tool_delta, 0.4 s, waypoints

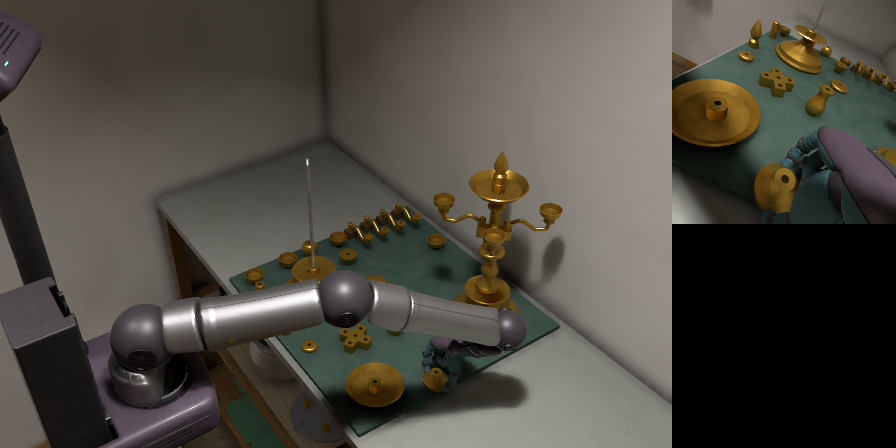R 179 1232 1131, -21 97 -12, -54 -1 84, 32, tips 15 15 124, 15 79 125, 6 45 63, -10 43 56, -22 42 51. Base. Camera 1258, -2 59 81, 100 3 0

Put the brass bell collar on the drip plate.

R500496500501501501486t500502500i500497500m500500500r500500500l501499501 B500500500
